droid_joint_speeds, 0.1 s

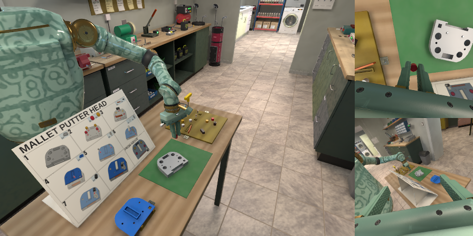R joints 3 59 27 120 -77 92 -64, 347 -283 432, 23 94 -26, 95 -28 -14, 110. L joints 15 63 -28 102 -148 88 -2, 402 426 71, 16 0 -99, 0 -100 0, 15. Torso joints 447. Base. Camera 939 -11 622, -64 53 -56, 65 76 -1

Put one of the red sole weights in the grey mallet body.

[0.00, 0.00, 0.00, -0.01, 0.00, 0.00, -0.01, 0.00, 0.71, -0.38, -0.49, -0.46, -0.02, 0.10, -1.02, 0.89, 0.000, 0.000, 0.000, 0.00]
